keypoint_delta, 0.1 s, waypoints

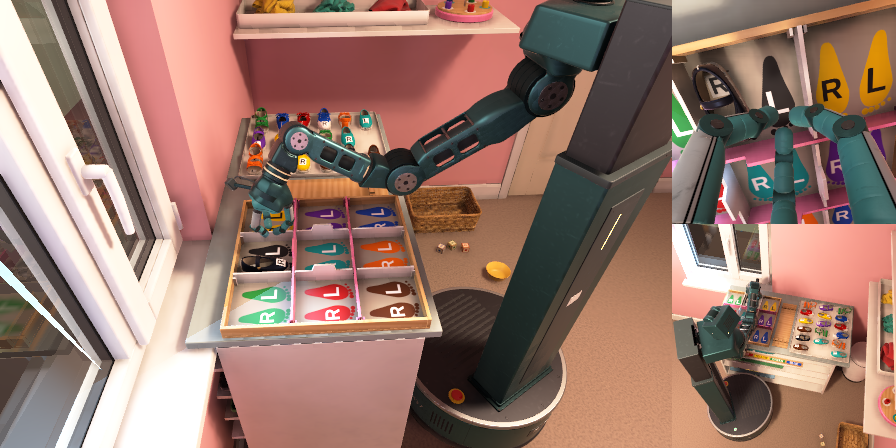R -163 678 781, -13 99 10, 63 0 78, 13, tips 0 -15 153, 13 7 152, -13 7 152. Base. Camera 758, 0 65 76, 100 1 0

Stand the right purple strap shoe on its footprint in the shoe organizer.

R500500500499500498499500499t500500500i500500500m500500500 B496500429
